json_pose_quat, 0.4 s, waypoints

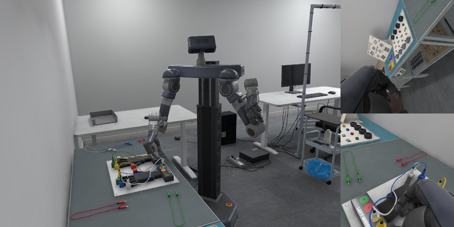R 528 -59 877, 7 46 -89, 99 -14 1, 12, tips 15 28 124, 15 66 125, 6 43 75, -10 41 66, -22 39 59. L 321 448 1075, 20 61 -76, -95 31 0, 11, tips 15 -28 125, 15 -65 125, 6 -44 74, -10 -41 66, -21 -39 60. Base. Camera 1606 674 1451, -83 -49 -25, -50 87 -4
{"right": {"position": [0.528, -0.059, 0.877], "rotation": [0.155, -0.733, -0.637, -0.183], "gripper": 0.012, "thumb": [0.015, 0.028, 0.124], "index": [0.015, 0.066, 0.125], "middle": [0.006, 0.043, 0.075], "ring": [-0.010, 0.041, 0.066], "little": [-0.022, 0.039, 0.059]}, "left": {"position": [0.321, 0.448, 1.075], "rotation": [0.277, -0.553, 0.759, 0.203], "gripper": 0.011, "thumb": [0.015, -0.028, 0.125], "index": [0.015, -0.065, 0.125], "middle": [0.006, -0.044, 0.074], "ring": [-0.010, -0.041, 0.066], "little": [-0.021, -0.039, 0.060]}, "base": [0.000, 0.000, 0.000]}

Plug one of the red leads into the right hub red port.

{"right": {"position": [0.529, -0.063, 0.880], "rotation": [0.147, -0.728, -0.649, -0.167], "little": [-0.021, 0.039, 0.059]}, "left": {"position": [0.321, 0.447, 1.075], "gripper": 0.012, "ring": [-0.010, -0.041, 0.065], "little": [-0.021, -0.039, 0.059]}}
